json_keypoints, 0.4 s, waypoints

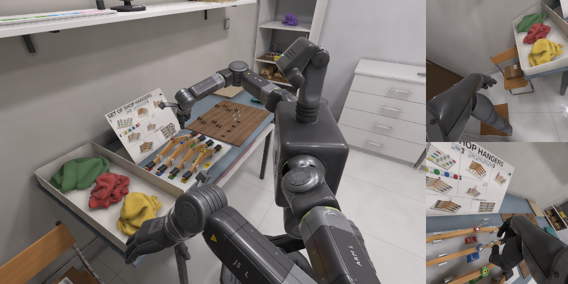R 525 -318 201, 0 0 -100, 44 -90 0, 10, tips 17 30 106, 18 64 108, 7 44 74, -10 40 66, -21 39 60. L 356 382 293, 0 0 -100, -100 0 0, 96, tips 15 12 123, 21 -106 124, 4 -106 125, -13 -107 122, -28 -104 102. Base. Camera 186 653 806, 15 -81 -57, -98 -18 0
{"right": {"points": [525.6, -317.9, 320.6, 519.0, -304.6, 200.6, 531.9, -331.1, 200.6], "thumb": [17.4, 29.6, 106.4], "index": [17.7, 64.3, 107.9], "middle": [6.6, 44.0, 73.7], "ring": [-10.0, 40.3, 65.9], "little": [-21.1, 39.1, 59.8]}, "left": {"points": [356.1, 382.5, 413.4, 297.7, 382.1, 293.6, 413.7, 382.2, 293.2], "thumb": [15.1, 12.0, 123.1], "index": [21.1, -105.7, 124.2], "middle": [4.0, -106.2, 125.3], "ring": [-12.5, -106.9, 121.5], "little": [-28.1, -104.4, 102.2]}, "base": [0.0, 0.0, 0.000]}

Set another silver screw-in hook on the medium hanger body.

{"right": {"points": [488.7, -371.1, 323.2, 486.6, -360.7, 203.2, 497.6, -378.8, 203.3], "thumb": [18.4, 35.9, 104.2], "index": [19.0, 58.1, 105.7], "middle": [6.6, 43.9, 70.3], "ring": [-9.8, 40.2, 62.3], "little": [-21.3, 39.1, 55.6]}, "left": {"points": [356.1, 382.9, 413.4, 297.7, 382.4, 293.6, 413.7, 382.5, 293.2]}, "base": [0.0, -0.2, 0.000]}
